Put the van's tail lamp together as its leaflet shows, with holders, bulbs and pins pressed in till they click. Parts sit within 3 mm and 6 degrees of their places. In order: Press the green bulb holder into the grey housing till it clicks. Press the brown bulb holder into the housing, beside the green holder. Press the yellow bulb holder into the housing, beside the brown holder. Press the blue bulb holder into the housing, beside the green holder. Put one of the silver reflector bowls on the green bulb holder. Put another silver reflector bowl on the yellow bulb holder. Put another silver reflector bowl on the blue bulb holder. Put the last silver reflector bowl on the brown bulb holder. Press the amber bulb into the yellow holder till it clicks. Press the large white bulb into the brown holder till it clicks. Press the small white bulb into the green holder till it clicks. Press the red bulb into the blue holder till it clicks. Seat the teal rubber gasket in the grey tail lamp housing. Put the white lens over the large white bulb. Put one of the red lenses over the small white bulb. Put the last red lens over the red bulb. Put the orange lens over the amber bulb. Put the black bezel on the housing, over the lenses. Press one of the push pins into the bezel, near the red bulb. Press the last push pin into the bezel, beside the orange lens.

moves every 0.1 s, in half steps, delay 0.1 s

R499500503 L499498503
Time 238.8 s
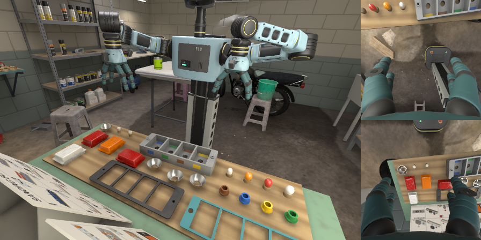C528 R438550424500600500586500450112t519434631i519566631m481566631r481434631e425506499 L554550412500600500414500550112t519566631i519434631m481434631r481566631e625509438

hold
R498500505500494500500
R494502507499486498500
R491504508497476497500
R485508511496466495500
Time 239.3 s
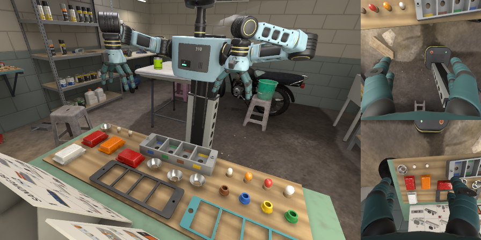C528 R438550424500600500589500454112t519434631i519566631m481566631r481434631e425507499 L554550412500600500414500550112t519566631i519434631m481434631r481566631e624509438

R482512514496456495500
R477514518494446496500
R475518522494434496500
R471520523491424495500e474512531
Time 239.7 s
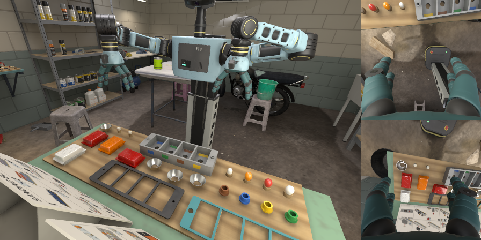C528 R435552426503600498598496479112t519434631i519566631m481566631r481434631e422508502 L554550412500600500414500550112t519566631i519434631m481434631r481566631e624509438

R468522527489416496500
R467522529487408495500
R467524534483402496500
R464526537482394499500e468520553
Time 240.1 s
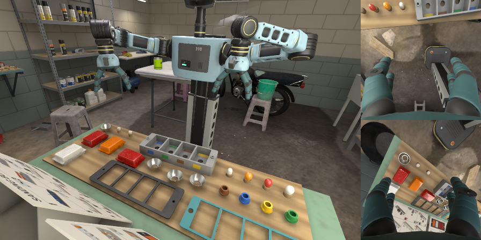C528 R430556430508599494596494528112t519434631i519566631m481566631r481434631e417511508 L554550412500600500414500550112t519566631i519434631m481434631r481566631e624509438

R463526540478390501500e469520555
R464528544476384504500e471518558
R465528546474382505500
R467528549471378508500
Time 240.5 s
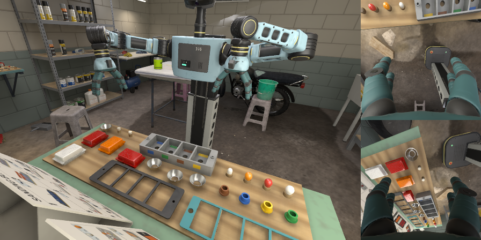C528 R424561436513598488559502581112t519434631i519566631m481566631r481434631e411514518 L554550412500600500414500550112t519566631i519434631m481434631r481566631e624509438

R468526551468378512500
R471526554467376514500e481520571
R473526553466378517500
R477524553466380521500
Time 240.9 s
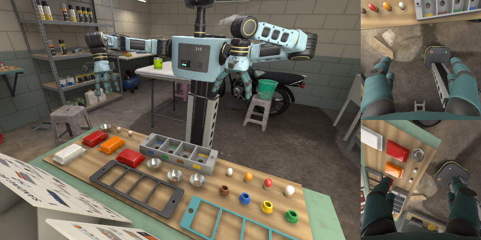C528 R419565443517597482501518598112t519434631i519566631m481566631r481434631e407519530 L553550412500600500414500550112t519566631i519434631m481434631r481566631e624509438

R480522554465382524500
R482518554465386526500
R484518553465390526500
R485516552468394527500
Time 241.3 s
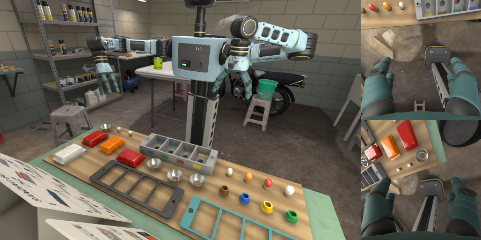C528 R415569453520595474430532564112t519434631i519566631m481566631r481434631e406522542 L553550412500600500414500550112t519566631i519434631m481434631r481566631e624509438

R489514550468400527500
R492512547471408528500
R494510542472416527500
R495510539474424526500
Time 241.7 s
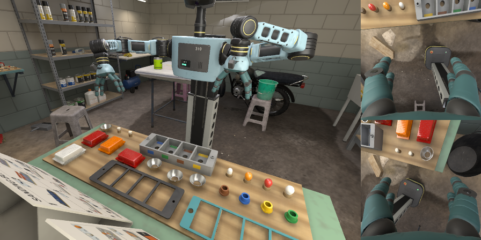C528 R413572461521593469404525509112t519434631i519566631m481566631r481434631e406524553 L553550412500600500414500550112t519566631i519434631m481434631r481566631e624509438

R498508536478432525500
R498506531481440521500
R500504526485448520500
R501502522487458516500
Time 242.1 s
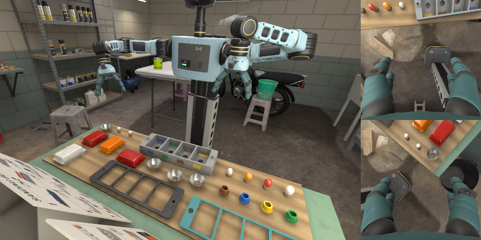C528 R412573466521591465406510468112t519434631i519566631m481566631r481434631e408525561 L553550412500600500414500550112t519566631i519434631m481434631r481566631e624509437

R501502517490468513500
R501500513492480508500
R501500508495488504500
hold
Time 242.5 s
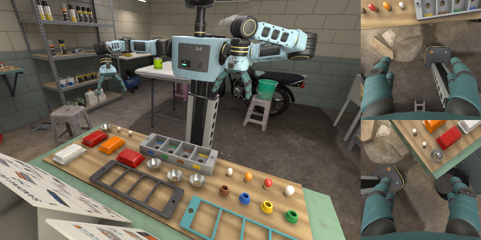C528 R412573468521591463412501452112t519434631i519566631m481566631r481434631e409525565 L553550412500600500414500550112t519566631i519434631m481434631r481566631e624509437

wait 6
R502498504
hold
hold
R503498501
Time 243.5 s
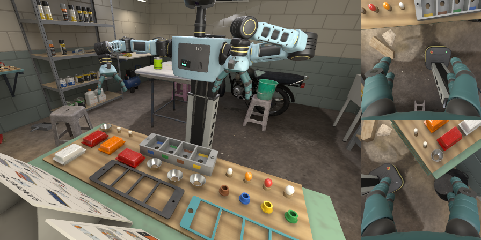C528 R412573469521591463413500450112t519434631i519566631m481566631r481434631e409525566 L553550412500600500414500550112t519566631i519434631m481434631r481566631e624509437

hold
hold
B503502501
B510508503
B521516506
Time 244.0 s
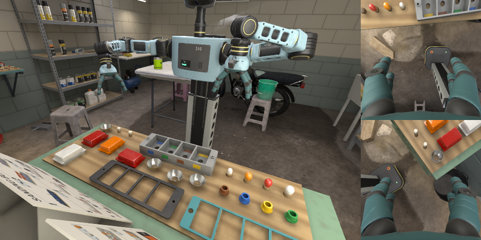C528 R413573468521590463413500450112t519434631i519566631m481566631r481434631e409525565 L554549412500600500414500550112t519566631i519434631m481434631r481566631e624509437

B532524508
B540530511
B546535513
B549537514
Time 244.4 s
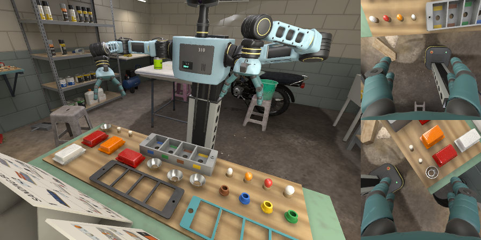C528 R417573446522590464415500448112t519434631i519566631m481566631r481434631e410525546 L559550394500600500412500548112t519566631i519434631m481434631r481566631e629509424

B549537513
L502498506 B546535513
B541531511
B533525509
